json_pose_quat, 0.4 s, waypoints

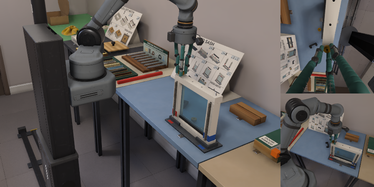R 463 -84 259, 0 0 -100, -64 -77 0, 26. Base. Camera -296 -1056 769, 44 77 -45, 87 -49 1
{"arm": {"position": [0.463, -0.084, 0.259], "rotation": [0.000, 0.941, -0.340, 0.000], "gripper": 0.026}, "base": [0.000, 0.000, 0.000]}

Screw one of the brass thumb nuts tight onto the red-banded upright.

{"arm": {"rotation": [0.000, 0.986, -0.164, 0.000], "gripper": 0.041}}
